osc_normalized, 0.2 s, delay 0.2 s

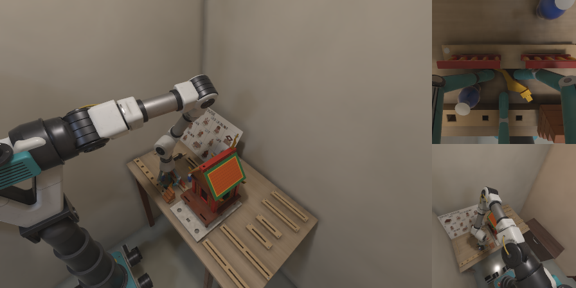R 116 -483 12, 0 -1 -100, -90 44 0, 35, tips 0 -24 200, 21 12 200, -21 11 199. Base. Camera -578 -183 1037, 54 -48 -69, -61 -79 7

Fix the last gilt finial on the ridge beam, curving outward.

[0.000, 0.000, 0.000, 0.000, 0.000, 0.000, 0.72, 0.000, 0.038, 0.000, -0.031, -0.017, -0.001, 0.028, -0.015, -0.002, 0.000, 0.000, 0.000]
